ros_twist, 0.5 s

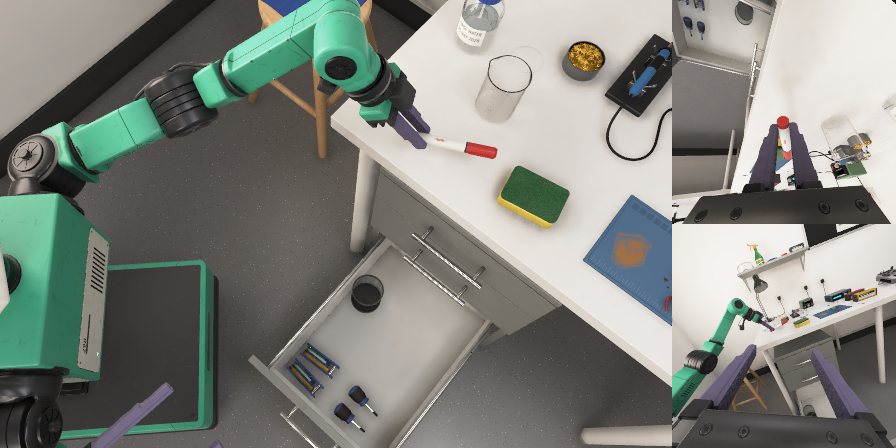R 337 -212 898, 77 64 -7, 55 -71 -43, 80. L 671 196 807, 56 -11 -82, 32 94 9, 15. Camera 500 -240 1586, 3 35 -93, 100 -7 1

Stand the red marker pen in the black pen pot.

right_twist: {linear: {x: 0.000, y: 0.000, z: 0.000}, angular: {x: 0.00, y: 0.00, z: 0.00}}
right_gripper: {position: 0.080}
left_twist: {linear: {x: -0.101, y: -0.170, z: -0.057}, angular: {x: 0.64, y: -0.10, z: -1.18}}
left_gripper: {position: 0.000}
